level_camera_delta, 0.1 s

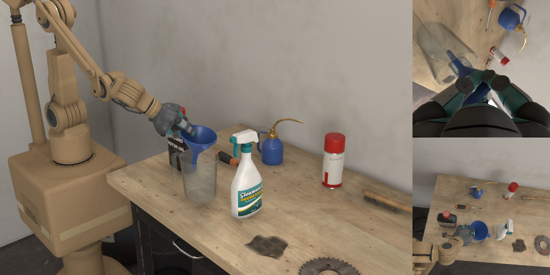R -84 680 1499, 76 65 8, 63 -76 14, 1, tips 0 -7 118, 10 6 120, -12 7 121. Camera 888, -2 42 91, 100 4 0

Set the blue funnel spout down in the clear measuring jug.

R501521501501501501499t500510493i488493490m514491489
